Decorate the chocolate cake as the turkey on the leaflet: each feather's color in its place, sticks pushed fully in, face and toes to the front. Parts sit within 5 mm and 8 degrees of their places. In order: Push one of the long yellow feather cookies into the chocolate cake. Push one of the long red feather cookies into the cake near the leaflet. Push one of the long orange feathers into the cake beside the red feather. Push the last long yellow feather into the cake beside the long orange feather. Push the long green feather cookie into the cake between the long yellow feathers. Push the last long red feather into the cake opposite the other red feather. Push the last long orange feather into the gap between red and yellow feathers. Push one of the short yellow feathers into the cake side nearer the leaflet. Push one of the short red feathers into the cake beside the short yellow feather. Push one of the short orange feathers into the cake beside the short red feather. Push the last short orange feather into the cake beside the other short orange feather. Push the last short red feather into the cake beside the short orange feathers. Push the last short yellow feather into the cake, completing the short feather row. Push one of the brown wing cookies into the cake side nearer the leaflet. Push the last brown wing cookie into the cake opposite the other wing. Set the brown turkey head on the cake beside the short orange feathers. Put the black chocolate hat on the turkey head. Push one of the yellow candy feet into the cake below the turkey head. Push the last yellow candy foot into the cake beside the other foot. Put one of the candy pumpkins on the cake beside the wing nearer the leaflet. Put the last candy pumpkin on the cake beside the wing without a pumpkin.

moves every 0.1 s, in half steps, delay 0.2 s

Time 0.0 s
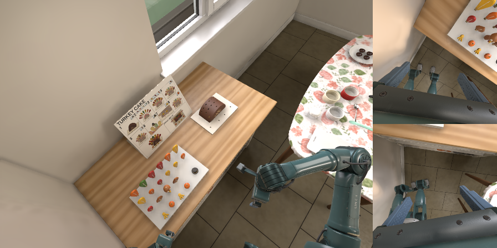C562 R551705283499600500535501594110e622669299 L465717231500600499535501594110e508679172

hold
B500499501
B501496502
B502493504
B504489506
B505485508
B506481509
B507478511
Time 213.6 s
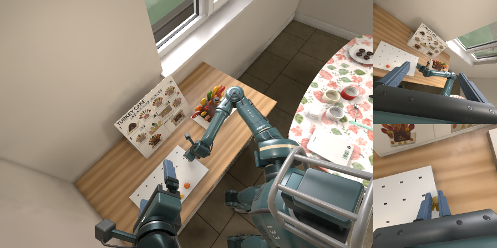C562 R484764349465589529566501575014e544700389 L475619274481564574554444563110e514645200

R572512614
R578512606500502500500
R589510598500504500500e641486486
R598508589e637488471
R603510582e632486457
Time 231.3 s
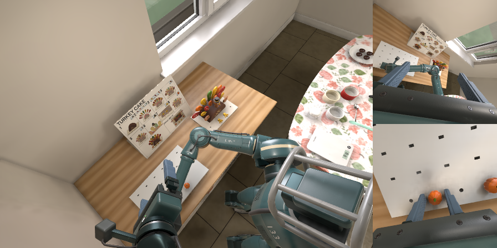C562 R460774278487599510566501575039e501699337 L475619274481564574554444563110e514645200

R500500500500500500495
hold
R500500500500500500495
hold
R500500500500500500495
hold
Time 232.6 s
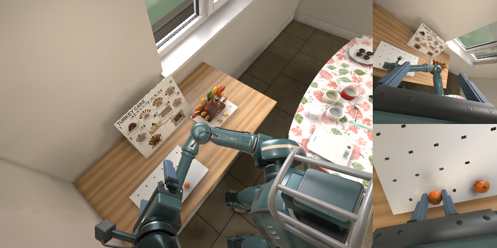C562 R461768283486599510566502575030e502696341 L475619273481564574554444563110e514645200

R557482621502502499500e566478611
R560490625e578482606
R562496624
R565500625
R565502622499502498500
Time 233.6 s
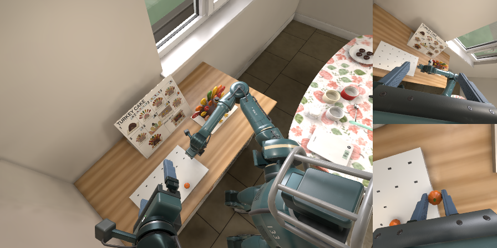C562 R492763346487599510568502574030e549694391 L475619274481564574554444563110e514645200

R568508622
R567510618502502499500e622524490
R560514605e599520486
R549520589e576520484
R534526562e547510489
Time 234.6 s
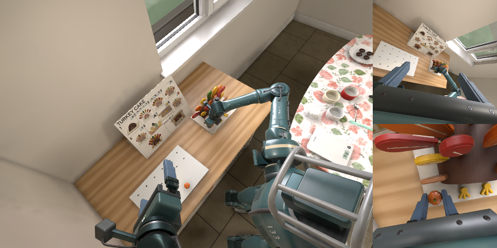C562 R517770391487599511568501573030e597702393 L475619274481564574554444563110e514645200

R500502500
R499506498
R497508500500502500500
R497510500
R500512500498502501500
R500512500
R498510501
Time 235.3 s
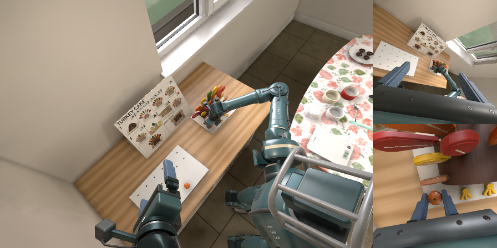C562 R516772390487599511569501573030e596702393 L475619274481564574554444563110e514645200

R498510501
R500512500
R502512499
R500510500
R500506500
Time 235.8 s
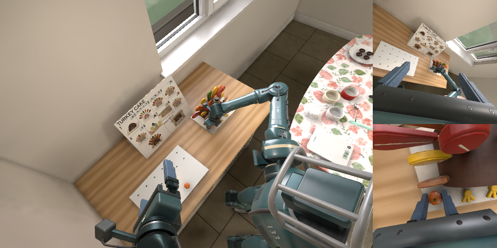C562 R516775391487599511569502572030e596702394 L475619274481564574554444563110e514645200

hold
hold
hold
hold
hold
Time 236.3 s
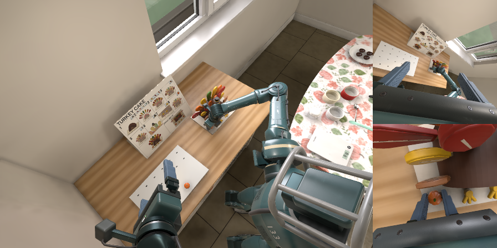C562 R516776391487599511569501572030e595702394 L475619274481564574554444563110e514645200

R500502500500500500520
hold
hold
hold
hold
hold
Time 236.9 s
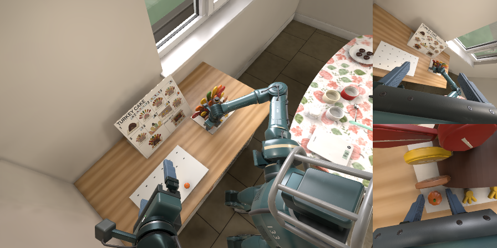C562 R516777391487599511569501572050e595702394 L475619274481564574554444563110e514645200

R499492498
R503472498
R503458490
R496462475
R484470454
R469476425
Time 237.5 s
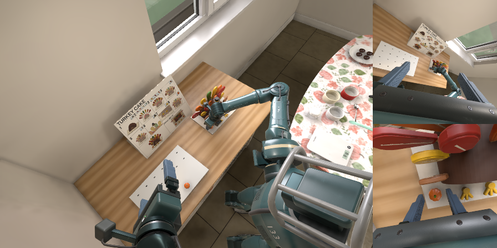C562 R517773390487599511569502572050e597702393 L475619274481564574554444563110e514645200

R459480405502498499500
R452482393
R448484386500498500500
R449486383
R450488381500498500500e368474484
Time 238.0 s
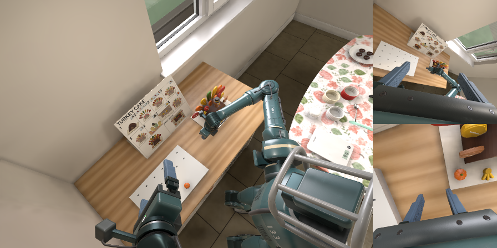C562 R509765372487599511569501573050e581699396 L475619274481564574554444563110e514645200

R453488382e367470473
R451486383500498500500e368472459
R452486380e369476443
R453488382498498501500e378480428
R453492379498496501500e386484419
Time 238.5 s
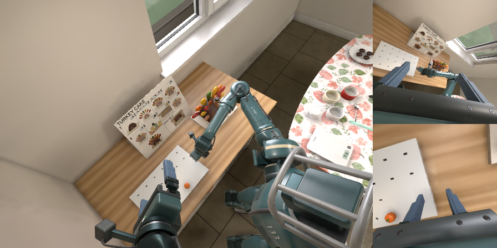C562 R495762336487599511567500574050e545692390 L475619273481564574554444563110e514646200

R457496387e400492415
R462500403e422496424
R470510429
R478520456
R487522480
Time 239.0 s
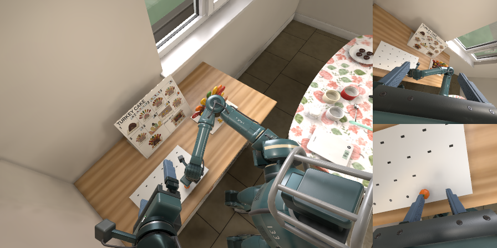C562 R484760306487599511566500575050e517689369 L475619273481564574554444563110e514645200

R493514495
R500506500500498500500
hold
hold
R500514503500500500495
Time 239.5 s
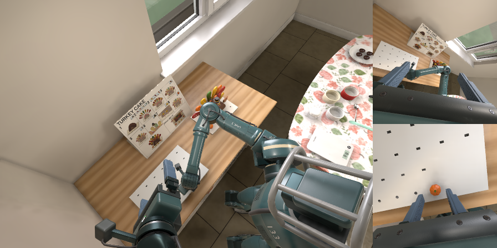C562 R481764300487599510566501575050e512691363 L475619274481564574554444563110e514645200

R498530504
R495540504
R494542502500500500495
R495530504
R498516501500498500495
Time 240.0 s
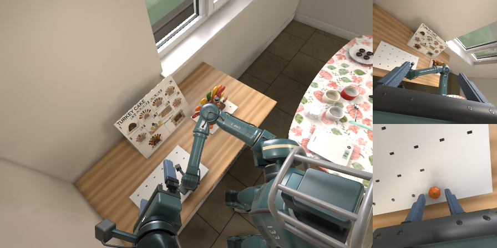C562 R480769300487599510566501575045e512694363 L475619274481564574554444563110e514645200

R498506501
R500502500498500501495
hold
R500500500500500500495
hold
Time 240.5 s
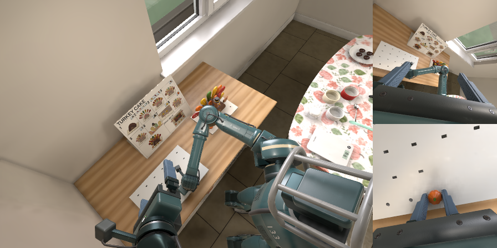C562 R480774301487599510565501576031e512696362 L475619274481564574554444563110e514645200

R500500500500500500495
R500498500
R501486502
R503472508
R510470525
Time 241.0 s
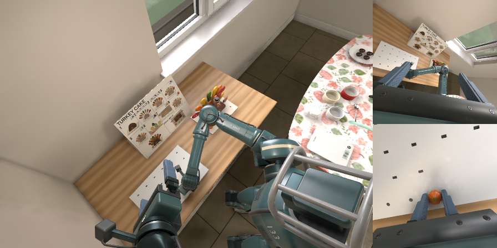C562 R480773301487599510565501576030e512696362 L475619274481564574554444563110e514645200

R520476548
R532484577
R543488601
R550492616502502499500e604496584
R551494617e616498577 Le500500500
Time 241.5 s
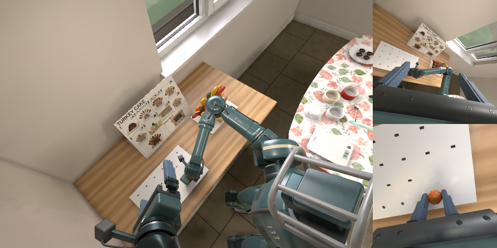C562 R484767311486599510565502576030e520693372 L475619273481564574554444563110e514645200

R554496620e627508568
R555498622
R560500621502502499500
R561498620
R563498613e647530509
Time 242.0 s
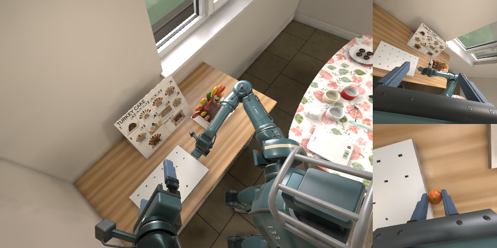C562 R499765346487599510566501575030e553694393 L475619274481564574554444563110e513645199

R572496611500502500500e646534492
R581494607e645534478
R585494599502502499500e631528466
R591494596e622526455
R591494596e607518449
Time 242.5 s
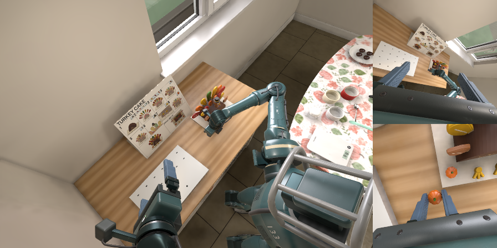C562 R515764374486599510567501575030e593702394 L475619274481564574554444563110e514645200

R590496595500502500500e593510447
R588498599e576506451
R580502605e552506462
R567508608e528504478
R546516601e505502496
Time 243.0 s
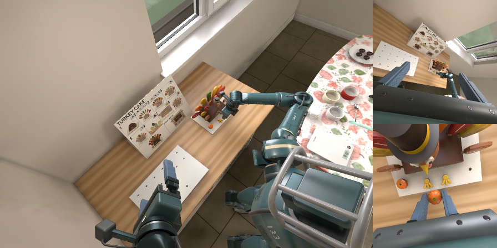C562 R542763403487598511568501573030e621707381 L475619274481564574554444563110e514645200

R530524591e491502507
R515528562e487504510
R504528535e486508508
R498518514e492502506
Re497500502
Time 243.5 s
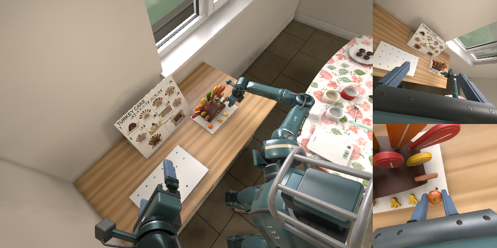C562 R552769426487599512568500573030e623708380 L475619274481564574554444563110e514645200

hold
hold
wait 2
R500502500
R500508500
R499512498498502501500
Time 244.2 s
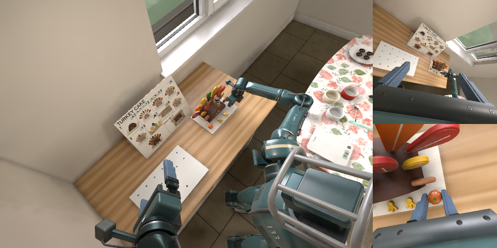C562 R551770427487598512568500573030e622708380 L475619274481564574554444563110e514645200

R499512498
R498510501
R498510501
R500510500
R500510500
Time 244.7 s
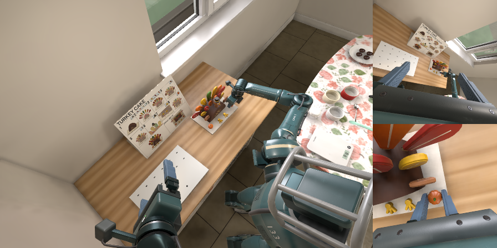C562 R551773427487598511569501573030e621709381 L475619274481564574554444563110e514645200

R500512500
R500512500
R500508500
hold
hold
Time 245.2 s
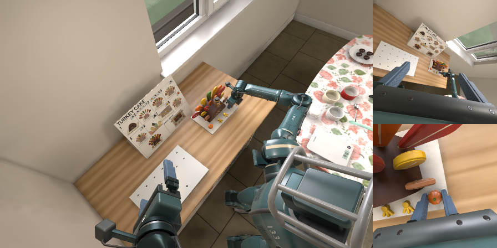C562 R551776427487598511569501573030e621709381 L475619274481564574554444563110e514645200

R500502500500500500519
hold
hold
hold
hold
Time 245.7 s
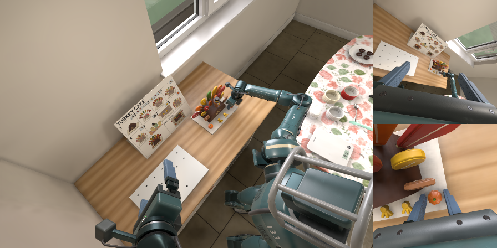C562 R551776427487598511569501573044e621709381 L475619274481564574554444563110e514645200

hold
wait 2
R502486499
R505464496e508500494
R504446482e511498491
R494436464499500498500e514488492
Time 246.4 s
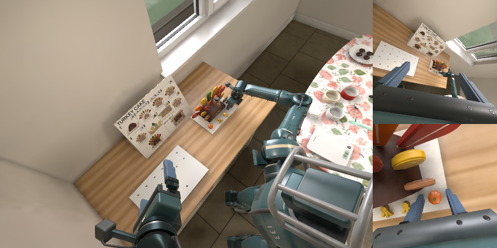C562 R551775427487598512568501573049e621709381 L475619274481564574554444563110e514645200

R478428443498500497500e503484500
R459420428496500495500e487482513
R444418422495500494500e465484527
R434418422494500492500e448488538
R428420427494500492500
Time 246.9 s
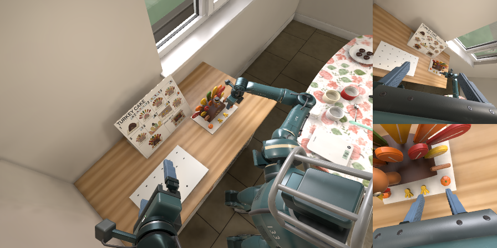C562 R547757415488599510569500573049e622706380 L475619274481564574554444563110e514645200

R418422432492500493500
R413424434492500493500
R411428438494500492500
R413430441494500492500
R416432444493500495500
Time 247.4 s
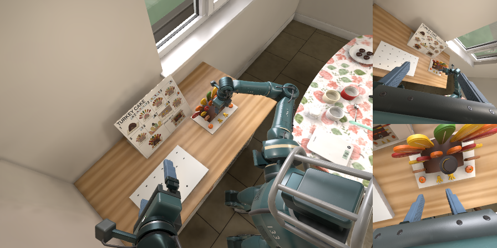C562 R527736395495600504569500573049e602701392 L475619274481564574554444563110e514645200

R425440452
R440454463499500498500
R463472476
R484488490
R497498500
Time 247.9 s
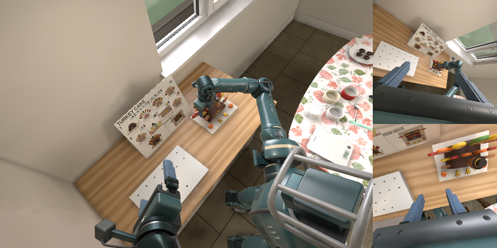C562 R506719381500600500569500572049e573695396 L475619274481564574554444563110e514645200

hold
hold
hold
hold
hold
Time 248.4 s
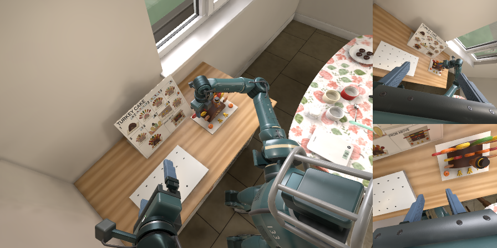C562 R504718380500600500569500572049e570694396 L475619274481564574554444563110e514645200

hold
hold
hold
hold
hold
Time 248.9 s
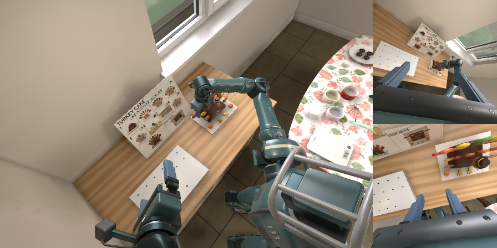C562 R504718380500600500569500572049e570694396 L475619274481564574554444563110e514645200

done
